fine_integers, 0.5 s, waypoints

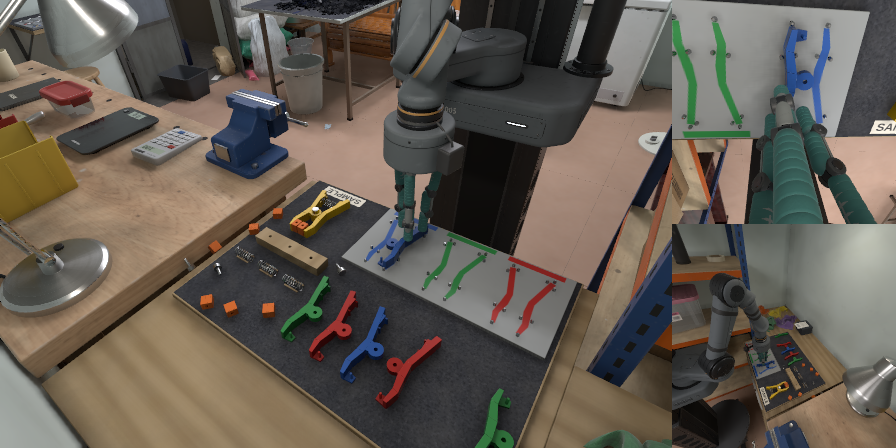R 414 29 63, 0 0 -100, 70 -72 0, 25. Base. Camera 902 261 529, -59 -48 -65, -59 81 -7
41402,2903,6324,29100,11767,-22,2491,0,0,0

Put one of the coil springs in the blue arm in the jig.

46553,-768,7324,31412,876,-105,2795,-1,-3,1
